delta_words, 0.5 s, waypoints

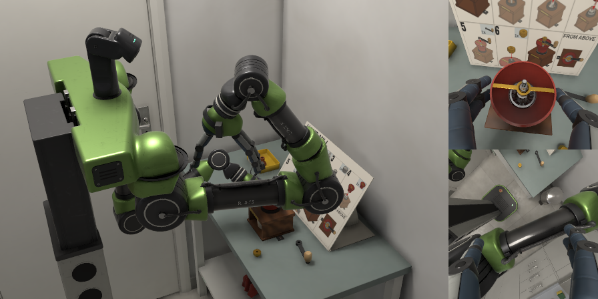R -21 719 1066, 5 100 3, 98 -4 -18, 126, tips 0 -75 146, 12 74 147, -12 74 147. L 117 1181 1546, 64 71 31, 42 2 -91, 97, tips 0 57 146, 12 -59 147, -12 -54 147. Base. Camera 2103, -2 54 84, 100 4 0

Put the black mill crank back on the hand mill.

R right 0 L up 29 tipaway 0 open 5t500503500i500501500m500495500
